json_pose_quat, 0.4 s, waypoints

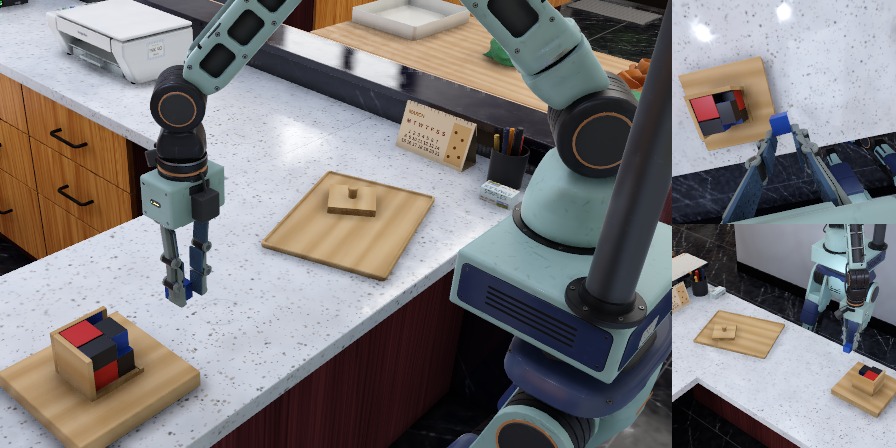R 421 327 149, 0 0 -100, 6 -100 0, 27. Base. Camera -278 881 793, 53 -67 -52, -75 -65 7
{"arm": {"position": [0.421, 0.327, 0.149], "rotation": [0.002, 1.000, 0.030, -0.001], "gripper": 0.027}, "base": [0.000, 0.000, 0.000]}

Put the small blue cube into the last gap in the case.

{"arm": {"position": [0.407, 0.412, 0.147], "rotation": [-0.001, 1.000, 0.008, 0.002], "gripper": 0.018}}
